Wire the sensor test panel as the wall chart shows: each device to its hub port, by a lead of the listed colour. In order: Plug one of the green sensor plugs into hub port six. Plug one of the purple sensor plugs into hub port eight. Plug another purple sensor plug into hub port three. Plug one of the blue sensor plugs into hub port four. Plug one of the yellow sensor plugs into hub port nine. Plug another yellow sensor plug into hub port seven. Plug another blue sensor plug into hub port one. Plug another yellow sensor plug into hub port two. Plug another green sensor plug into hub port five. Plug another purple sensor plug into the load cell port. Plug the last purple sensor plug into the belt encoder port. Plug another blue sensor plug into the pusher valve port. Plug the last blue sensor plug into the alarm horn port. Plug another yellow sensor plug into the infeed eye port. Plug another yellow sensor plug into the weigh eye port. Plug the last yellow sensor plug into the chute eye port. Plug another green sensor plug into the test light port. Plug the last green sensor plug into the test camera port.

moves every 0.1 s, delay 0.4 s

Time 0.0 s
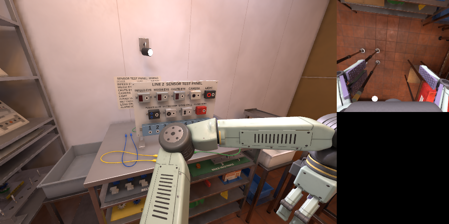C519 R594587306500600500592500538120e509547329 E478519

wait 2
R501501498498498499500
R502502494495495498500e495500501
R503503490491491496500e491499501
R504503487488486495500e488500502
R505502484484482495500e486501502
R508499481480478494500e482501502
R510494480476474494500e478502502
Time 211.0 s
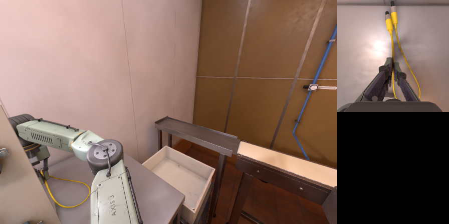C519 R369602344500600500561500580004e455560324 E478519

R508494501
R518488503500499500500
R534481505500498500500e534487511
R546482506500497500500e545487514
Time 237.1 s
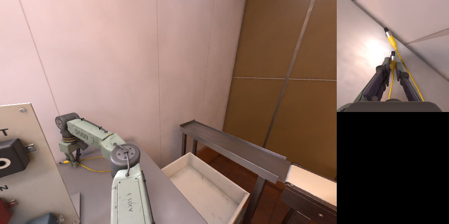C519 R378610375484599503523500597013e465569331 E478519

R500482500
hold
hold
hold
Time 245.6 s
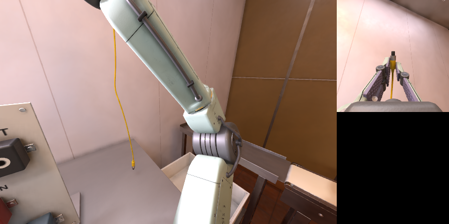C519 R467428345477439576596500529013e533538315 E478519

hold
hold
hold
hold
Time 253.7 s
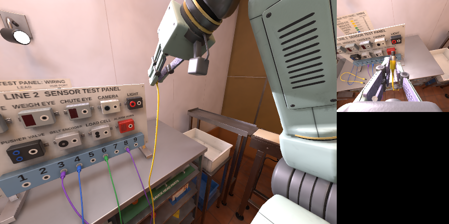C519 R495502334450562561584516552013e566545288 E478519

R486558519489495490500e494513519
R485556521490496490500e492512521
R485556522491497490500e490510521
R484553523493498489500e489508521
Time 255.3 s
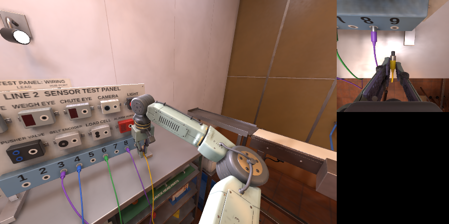C519 R471586367489599513580501560013e550558315 E478519

hold
hold
hold
hold
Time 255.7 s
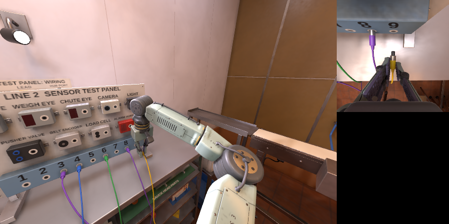C519 R470587368489598514580500560013e549559316 E478519

hold
hold
hold
hold
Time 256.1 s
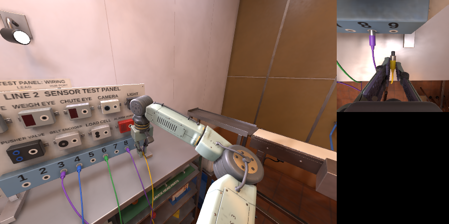C519 R470587368489598514580500560013e549559316 E478519

hold
R497500504
R494500508500500499500
R489499515
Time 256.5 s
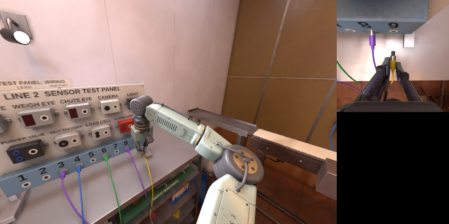C519 R470587368489598514580500560013e549559316 E478519

R486499519
R487499517e484496509
R490500513e488496506
R493500511e490497505
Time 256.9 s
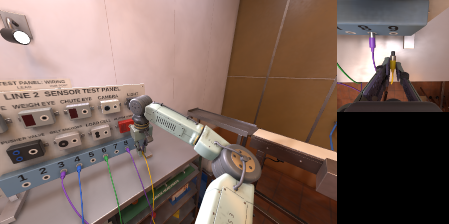C519 R468587371490599513580500560013e545558318 E478519

R494500509
R494500508
R494500509
R494500509
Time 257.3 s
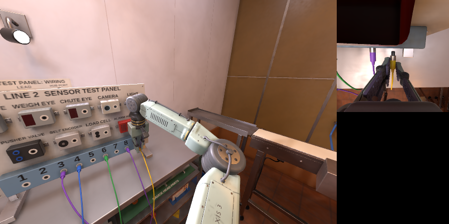C519 R464587377490599513580500560013e540557321 E478519

R494500509
hold
R497500505
R499500502
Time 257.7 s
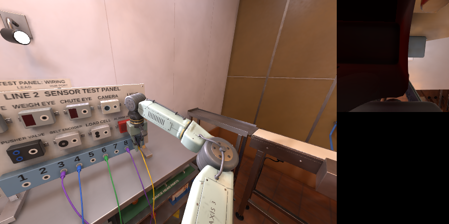C519 R462587379491599512580500560013e537557323 E478519

R501500499
R501500498
hold
hold
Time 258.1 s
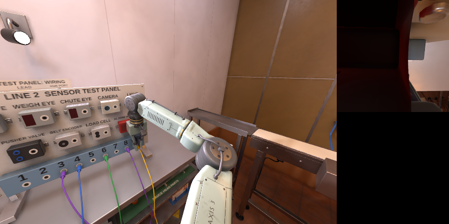C519 R461587380490599513580500560013e537557324 E478519

hold
R500500500
R500500500500500500515
hold
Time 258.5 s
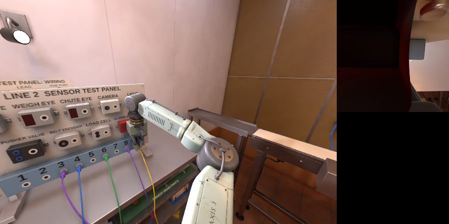C519 R462587380490599514580500560013e538557323 E478519

R500500500
hold
hold
hold
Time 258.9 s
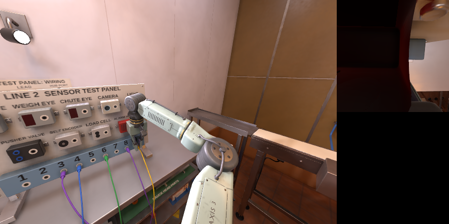C519 R462587380490599514580500560014e537557323 E478519

R501498499
R504489495
R508479489
R514473481e512486487
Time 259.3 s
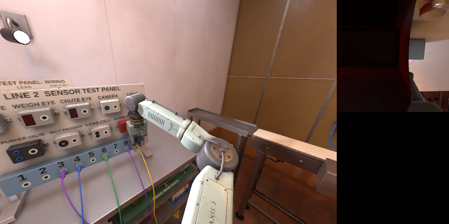C519 R462587380490599514580500560029e537557323 E478519

R517475477e515486485
R512484484
R504494493
R500500499
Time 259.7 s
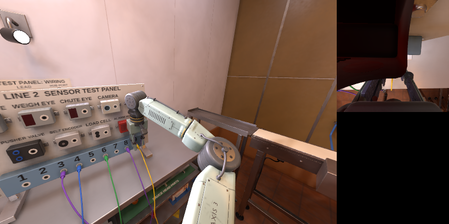C519 R463583378490598514580500560029e539556322 E478519

hold
hold
hold
hold
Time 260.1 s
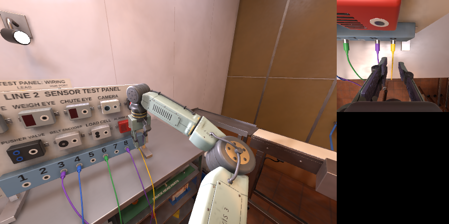C519 R468576371490598514580499560029e543552317 E478519

hold
hold
hold
hold
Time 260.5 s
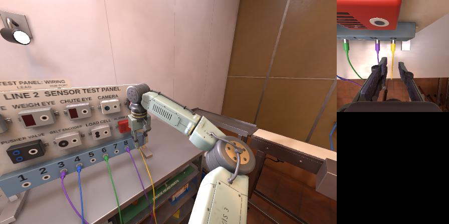C519 R468576371490598514580500560029e543552317 E478519

hold
hold
hold
hold
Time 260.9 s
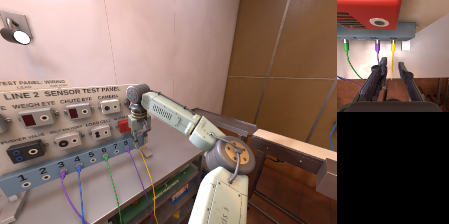C519 R468576371490599514580500560029e543552317 E478519

hold
hold
hold
hold
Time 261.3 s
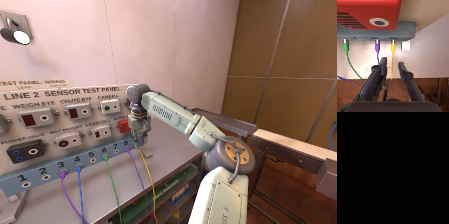C519 R468576371490599514580500560029e543552317 E478519

hold
hold
hold
hold
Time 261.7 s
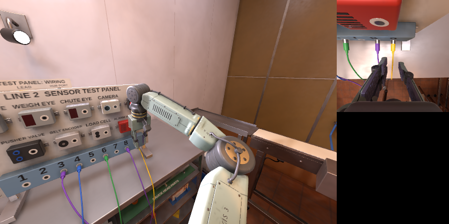C519 R468576371490599514580500560029e543552317 E478519

hold
hold
hold
hold
